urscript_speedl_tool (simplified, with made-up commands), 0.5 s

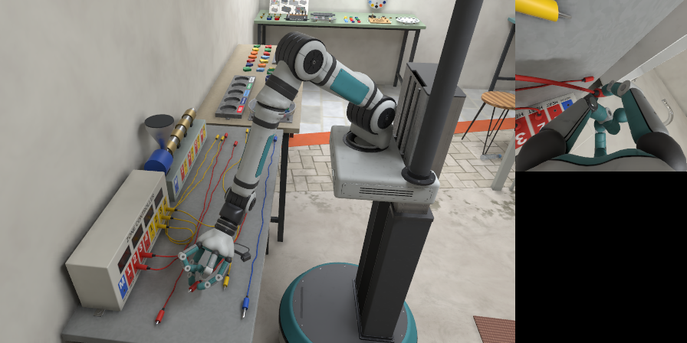R -155 798 657, -44 61 -66, -34 -79 -51, 38, tips 0 28 100, 10 1 144, 16 22 107, -17 21 107, -14 0 146. Base. Camera 872, 0 56 83, 100 0 0

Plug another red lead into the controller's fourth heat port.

speedl(in_tool([-0.115, 0.050, 0.034, -0.06, -0.68, 0.51]), a=5)
rq_move(193)
set_thumb([0.000, 0.000, 0.000])
set_index([0.000, 0.000, 0.000])
set_middle([0.000, 0.000, 0.000])
set_ring([0.000, 0.000, 0.000])
set_little([0.000, 0.000, 0.000])
set_base([0.000, 0.000, 0.000])
